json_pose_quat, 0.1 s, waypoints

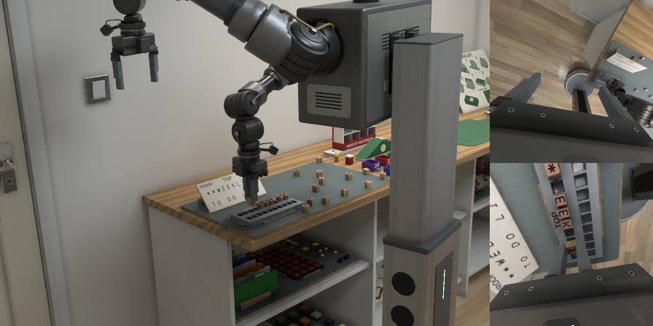R 437 -7 78, 0 -1 -100, -99 17 0, 19. L 563 291 472, 0 0 -100, 0 -100 0, 110. Base. Camera -715 1408 750, 61 -74 -30, -78 -63 -4
{"right": {"position": [0.437, -0.007, 0.078], "rotation": [0.003, 0.644, -0.765, 0.001], "gripper": 0.019}, "left": {"position": [0.563, 0.291, 0.472], "rotation": [0.001, 1.000, 0.000, 0.000], "gripper": 0.110}, "base": [0.000, 0.000, 0.000]}

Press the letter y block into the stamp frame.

{"right": {"position": [0.438, -0.003, 0.077], "rotation": [0.001, 0.644, -0.765, 0.000], "gripper": 0.010}, "left": {"position": [0.564, 0.289, 0.472]}}
